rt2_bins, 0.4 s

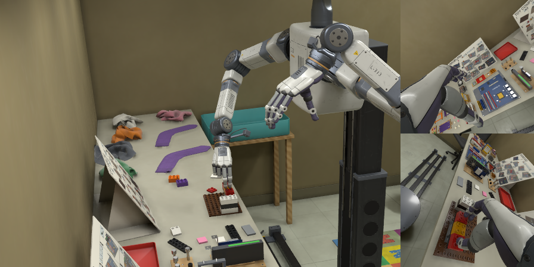R 358 -184 84, 1 4 -100, 21 98 4, 49, tips 15 14 124, 23 79 125, 7 79 125, -10 40 66, -22 39 60. L 311 451 537, 0 0 -100, -100 0 0, 96, tips 15 12 123, 21 -106 124, 4 -106 125, -13 -107 122, -28 -104 102. Base. Camera 715 1605 948, -14 -93 -34, -98 17 -7

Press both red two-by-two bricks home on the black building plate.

0 128 129 125 129 128 154 124 128 128 128 128 128 128 128 128 128 128 128 128 128 128 128 128 128 128 128 128 128 0 128 128 128 128 128 128 128 128 128 128 128 128 128 128 128 128 128 128
